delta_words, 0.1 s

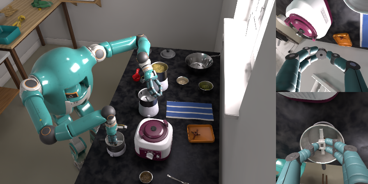R -199 1149 841, 1 100 5, -9 5 -99, 14, tips 0 -16 145, 12 15 147, -12 15 147. L 60 1001 1037, 35 58 -73, 65 41 64, 18, tips 0 18 144, 12 -17 146, -12 -17 146. Base. Camera 1244, -4 69 73, 100 6 0

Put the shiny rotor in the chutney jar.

R down 9 away 1 tipaway 0 close 14t500508497i500494498m500494498 L right 0 close 15t500483493i500516494m500515494 B500500500
